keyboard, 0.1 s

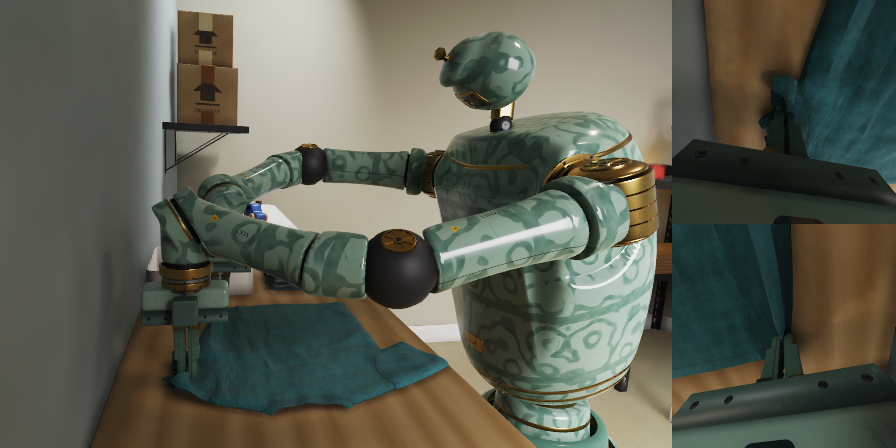R -208 323 920, -1 100 -1, -97 -1 -24, 4. L -193 322 656, 1 100 0, 97 -1 23, 3. Base. Camera 337, 1 16 99, 100 -5 0

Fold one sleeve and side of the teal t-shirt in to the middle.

R> d1 r2 j1 x1 L> d1 r5 j1 x1
